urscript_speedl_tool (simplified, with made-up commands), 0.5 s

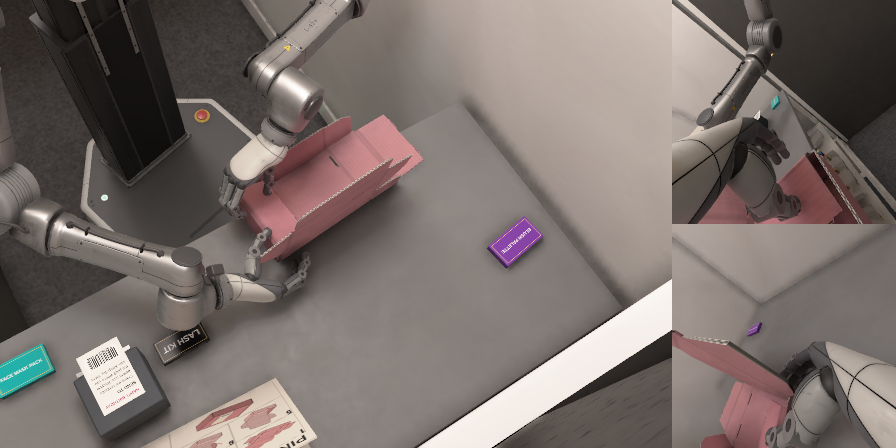R -34 1248 484, 39 22 89, 78 43 -45, 67, tips 12 8 134, 25 91 135, 6 91 135, -11 92 131. L -103 1226 577, 5 96 -26, 80 12 58, 53, tips 13 -16 134, 25 -85 136, 7 -86 136, -11 -86 131. Base. Camera 2170, 5 92 39, 100 -5 0

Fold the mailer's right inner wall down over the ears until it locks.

right: speedl(in_tool([0.000, -0.001, 0.001, 0.00, 0.00, 0.00]), a=5)
right: rq_move(129)
right: set_thumb([0.000, 0.005, 0.002])
right: set_index([0.000, 0.000, 0.000])
right: set_middle([0.000, 0.000, 0.000])
right: set_ring([0.000, 0.000, 0.000])
left: speedl(in_tool([0.013, 0.007, 0.079, 0.01, -0.02, 0.00]), a=5)
left: rq_move(194)
left: set_thumb([0.005, -0.048, -0.010])
left: set_index([-0.002, 0.024, -0.004])
left: set_middle([0.000, 0.014, -0.004])
left: set_ring([0.000, 0.007, 0.000])
set_base([0.000, 0.000, 0.000])
